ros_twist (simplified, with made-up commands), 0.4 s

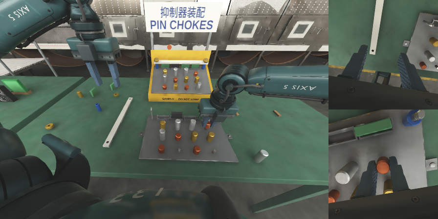R 450 -13 892, 16 7 -99, 36 -93 -1, 21. L 339 328 1058, 0 1 -100, 29 -96 -1, 51. Base. Head 23 40. Camera 108 33 1218, 71 30 -64, 39 -92 0

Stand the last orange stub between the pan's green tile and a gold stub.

right_twist: {linear: {x: 0.000, y: 0.000, z: -0.026}, angular: {x: 0.00, y: 0.00, z: 0.00}}
right_gripper: {position: 0.000}
left_twist: {linear: {x: 0.000, y: 0.000, z: 0.000}, angular: {x: 0.00, y: 0.00, z: 0.00}}
left_gripper: {position: 0.051}
cmd_vel: {linear: {x: 0.000, y: 0.000}, angular: {z: 0.000}}
head: {pan: 0.00, tilt: 0.00}
